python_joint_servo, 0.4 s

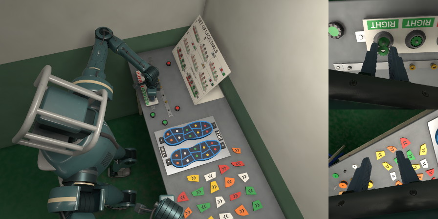R joints 129 63 -97 115 -62 107 -124, 350 -270 311, 0 0 -100, 0 100 0, 44. L joints 55 89 -68 131 81 -81 42, 307 355 59, 0 1 -100, 1 100 1, 19. Torso joints 409. Base. Camera 317 -295 1156, 4 45 -89, 100 -4 3
right.servo_j([2.249, 1.095, -1.693, 2.013, -1.074, 1.864, -2.166])
right.gripper.move(0.044)
left.servo_j([0.966, 1.551, -1.184, 2.284, 1.409, -1.418, 0.736])
left.gripper.move(0.019)
torso.move(0.409)
base.move(0.000, 0.000, 0.000)

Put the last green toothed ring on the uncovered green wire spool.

left.servo_j([0.925, 1.546, -1.215, 2.278, 1.358, -1.364, 0.744])
left.gripper.move(0.015)
